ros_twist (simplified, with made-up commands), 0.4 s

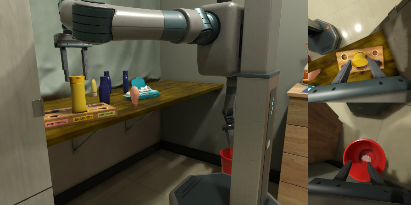R 164 -649 306, -29 9 -95, 95 14 -28, 60. L 432 532 928, -5 2 -100, 28 96 0, 63. Base. Camera -358 1064 1025, 59 -78 -22, -80 -61 -1

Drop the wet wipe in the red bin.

right_twist: {linear: {x: -0.001, y: 0.000, z: 0.001}, angular: {x: 0.00, y: 0.00, z: 0.00}}
right_gripper: {position: 0.060}
left_twist: {linear: {x: 0.001, y: 0.001, z: -0.049}, angular: {x: 0.00, y: 0.00, z: 0.00}}
left_gripper: {position: 0.052}
cmd_vel: {linear: {x: 0.000, y: 0.000}, angular: {z: 0.000}}
